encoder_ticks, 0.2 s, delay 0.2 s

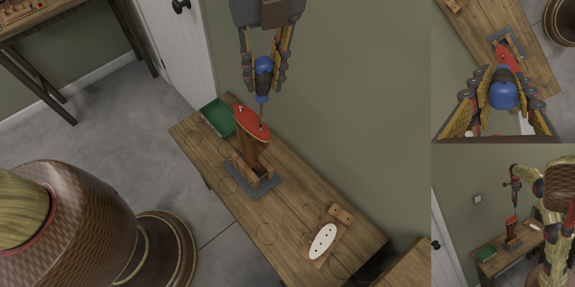R joints 35 14 19 75 0 71 98, 540 -359 499, 1 0 -100, -73 69 -1, 30. Torso joints 263. Base. Camera 267 -521 813, 32 40 -86, 62 -78 -13
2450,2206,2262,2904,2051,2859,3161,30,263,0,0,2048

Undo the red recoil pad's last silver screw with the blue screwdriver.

2449,2209,2268,2908,2049,2848,3195,0,263,0,0,2048
